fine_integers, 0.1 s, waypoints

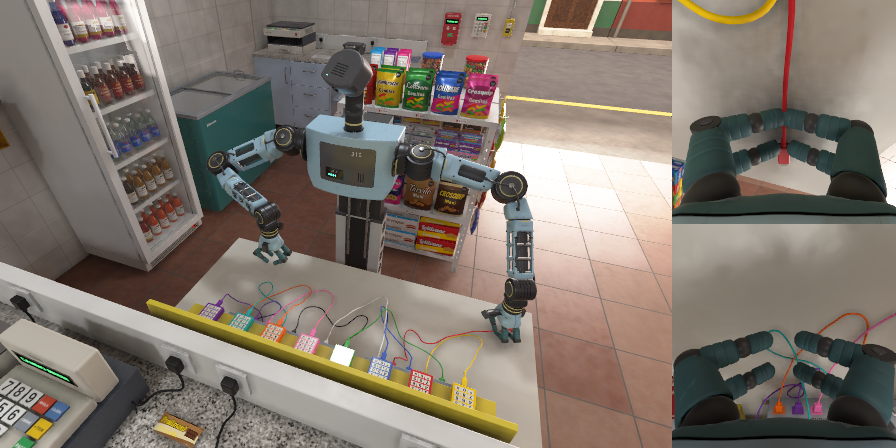R 311 -212 95, 0 -1 -100, -2 100 -1, 18, tips 19 -17 109, 19 17 109, -19 17 109, -19 -17 109. L 270 604 -5, 0 0 -100, -90 -43 0, 0, tips 19 4 106, 19 -5 106, -19 -11 107, -19 11 106. Base. Camera 1144 341 1013, -75 -27 -61, -35 94 0
31125,-21217,9464,347,-31406,93,1763,1858,-1692,10891,1857,1691,10900,-1857,1685,10902,-1857,-1710,10893,26987,60414,-472,26530,-16788,-45,0,1856,417,10636,1857,-513,10644,-1857,-1098,10652,-1857,1093,10639,0,0,0

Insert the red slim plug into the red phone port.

31145,-21220,9465,348,-31410,-53,1832,1858,-1750,10910,1857,1715,10925,-1857,1676,10910,-1857,-1685,10879,28471,58805,4986,25013,-18937,-48,57,1856,-898,9352,1857,1471,8450,-1857,1006,8630,-1857,-991,8548,6,28,1
